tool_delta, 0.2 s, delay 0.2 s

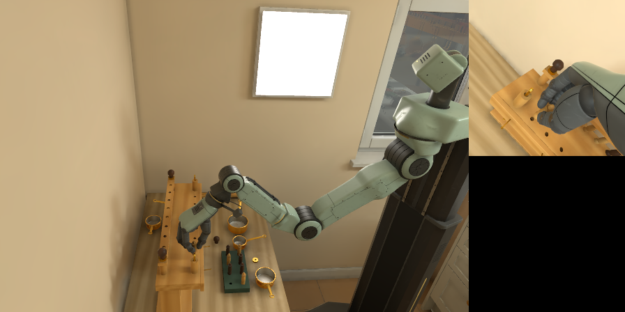R -86 832 820, 1 100 0, -94 1 -35, 5, tips 20 45 148, 31 68 149, 8 69 150, -14 51 67. Base. Camera 1147, 3 51 86, 100 -5 0

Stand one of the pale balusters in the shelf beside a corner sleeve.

R499499504499500500495t500512496i499494498m499491496r500500500
